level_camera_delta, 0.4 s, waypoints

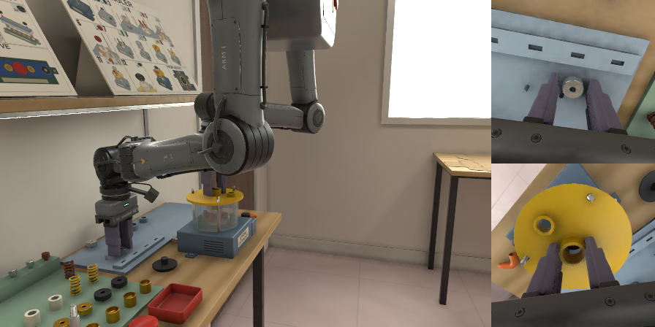R -81 236 892, 0 100 -1, -78 -1 -63, 31. L -302 355 816, 0 100 0, -32 0 -95, 36. Base. Camera 383, 0 19 98, 100 1 0

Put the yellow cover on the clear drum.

R500501500500500500469 L499503501500500500500 B500500500
